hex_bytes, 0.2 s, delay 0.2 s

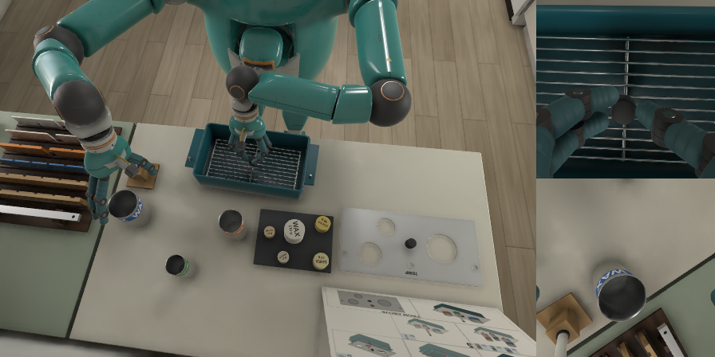R -329 651 244, -5 95 -30, -53 -28 -81, 126, tips 0 -75 146, 12 74 147, -12 74 147. L -77 789 393, -1 96 -27, -98 5 20, 16, tips 0 16 145, 12 -13 146, -12 -20 147. Base. Camera 870, -4 92 38, 100 4 0

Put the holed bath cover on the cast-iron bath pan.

8008008008008008000008008008008008008008008008009256217AF7EF7BB836A7D8008008008007F3809800810805800800800
